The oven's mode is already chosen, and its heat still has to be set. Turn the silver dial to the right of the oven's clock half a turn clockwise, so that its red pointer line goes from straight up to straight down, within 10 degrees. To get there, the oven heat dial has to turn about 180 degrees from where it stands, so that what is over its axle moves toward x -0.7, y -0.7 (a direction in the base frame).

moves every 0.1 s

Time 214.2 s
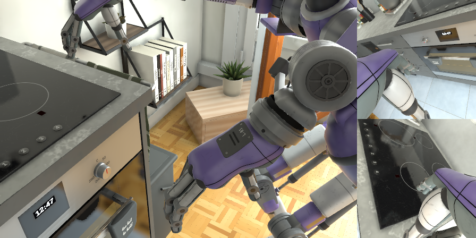C537 R458583422500600500403500477096t515488623i521606624m504606625r487607622e495568495 L513596331500600500597500523096t515512623i521394624m504394625r488393622e593591313

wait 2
Li501500500r500511501
Li502500500m501500500r500542494
Li502500500m502500500r502563467
Lr503549448
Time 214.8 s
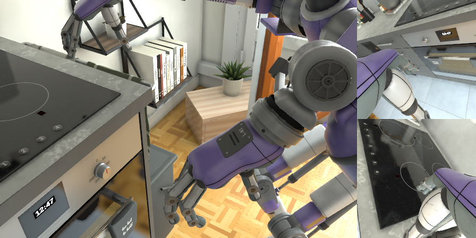C537 R458583422500600500403500477096t515488623i521606624m504606625r487607622e495568495 L513596331500600500597500523096t515512623i523395624m505394625r488440612e593591313

Lr502521457
Lr501502478
Lr500500492
Li500502501r500500497
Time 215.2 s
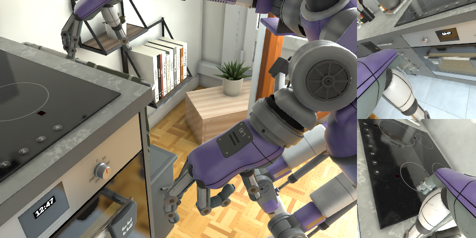C537 R458583422500600500403500477096t515488623i521606624m504606625r487607622e495568495 L513596331500600500597500523096t515512623i523394624m506394625r490460567e593591313

L499502502501500501500t500494501i500509501m500506500
L496504504503499503500t500489501i500514501m500512500
L492509510506499507500t500488501i501512500m500512500
L487515516510498512500t500487500i501510500m500512500
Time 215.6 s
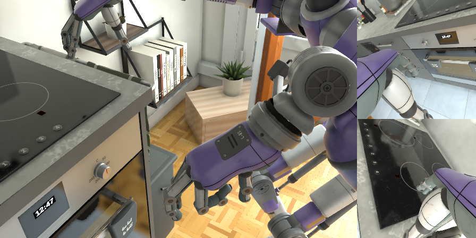C537 R458583422500600500403500477096t515488623i521606624m504606625r487607622e495568495 L511597332497600503597502524084t515504624i523407626m506403625r490460566e594594314

L481524525515497518500t500488500i500511500m500512500
L476532531519496523500t500487500i500511500m500512500
L473537535522495527500t500489500i500505500m500512500
L472538537523495528500t500488499i500504499m500505499r500499498e513583564
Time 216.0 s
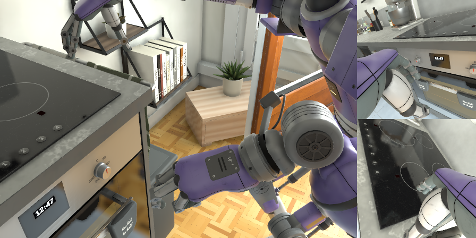C537 R458583422500600500403500477096t515488623i521606624m504606625r487607622e495568495 L502608344469592525592523531054t515488624i524420626m506418625r490460566e597621326

L472538537523495528500t500501500i500503500m500501500r500499500e514575576
L472537537522495527500t500501500i500501500m500501500
L473537536521495525500t501486498i499508500m500509499r500500499
L474533533519496523500t500498500i500501500m500502500r500501500
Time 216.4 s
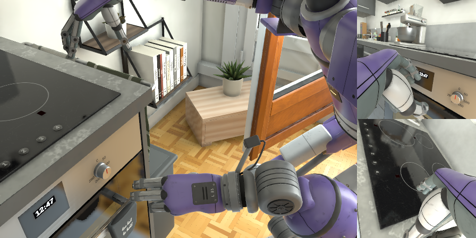C537 R458583422500600500403500477096t515488623i521606624m504606625r487607622e495568495 L487625362432555548573546551041t515481624i524424625m506424625r490459566e602647358

L476528530517497521500t500490499i500505499m500505499r500500499
L477525528516497520500t499507501i500497500m500497501r500500501
L479521524514497517500
L481518519512497514500
